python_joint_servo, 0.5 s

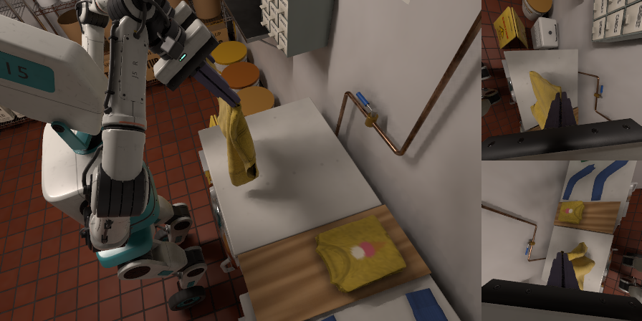R joints 152 22 -97 72 109 -112 -42, 446 -171 510, 49 -19 -85, -87 -2 -50, 3. L joints 150 36 -106 93 120 -83 -35, 469 128 414, 49 -18 -85, 87 2 49, 3. Torso joints 341. Base. Camera 333 -638 947, 13 57 -82, 92 -37 -11
right.servo_j([2.652, 0.378, -1.693, 1.250, 1.909, -1.958, -0.738])
right.gripper.move(0.003)
left.servo_j([2.619, 0.629, -1.849, 1.630, 2.102, -1.445, -0.611])
left.gripper.move(0.003)
torso.move(0.341)
base.move(0.000, 0.000, 0.000)

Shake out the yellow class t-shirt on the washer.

right.servo_j([2.652, 0.379, -1.693, 1.251, 1.909, -1.957, -0.738])
left.servo_j([2.619, 0.630, -1.849, 1.631, 2.101, -1.445, -0.612])
left.gripper.move(0.000)
